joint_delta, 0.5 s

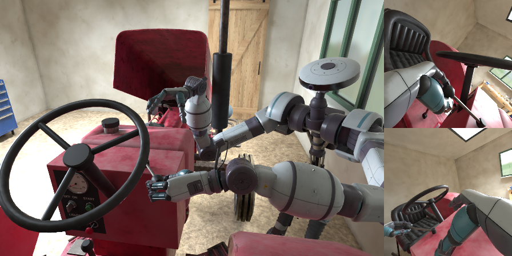R joints 67 29 2 116 40 -87 55, 744 -285 141, 56 59 -58, 83 -41 39, 119, tips 21 -14 152, 30 130 154, 6 130 155. L joints 106 34 -80 79 76 -28 89, 943 -22 41, 19 -91 -38, -98 -20 0, 18, tips 20 -39 152, 30 -83 155, 6 -71 152. Torso joints 530. Camera 1223 530 488, -55 -74 -40, -80 59 0

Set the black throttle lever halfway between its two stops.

R499500499505498497503500 L553536465632295349721484t503485496i499517495m500504499
